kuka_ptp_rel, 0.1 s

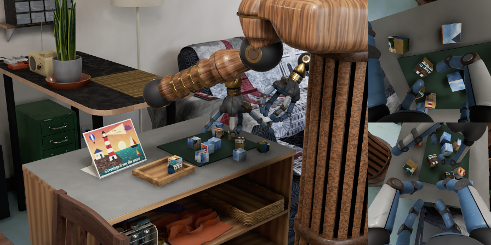R joints 71 39 -77 113 76 -93 50, 593 -191 128, 5 63 -78, 96 -24 -13, 51, tips 0 -35 179, 36 0 179, 0 35 179, -36 0 179. L joints 31 64 -94 108 67 -89 31, 573 -13 71, -3 -11 -99, -71 71 -6, 46, tips 0 33 163, 146 0 158, 0 -33 163, -146 0 158. Torso joints 425. Base. Camera -1192 1175 857, 84 -44 -33, -47 -88 0

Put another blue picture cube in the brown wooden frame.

R: PTP_REL {A1 2.35, A2 -1.00, A3 -0.68, A4 1.36, A5 -0.45, A6 0.24, A7 -2.70}
R: GRIP(50.9)
L: PTP_REL {A1 -2.09, A2 0.35, A3 0.11, A4 -1.30, A5 -0.48, A6 -1.09, A7 1.62}
L: GRIP(45.4)
SET_base({forward -0.1, left 0.0, turn_left 0.05})
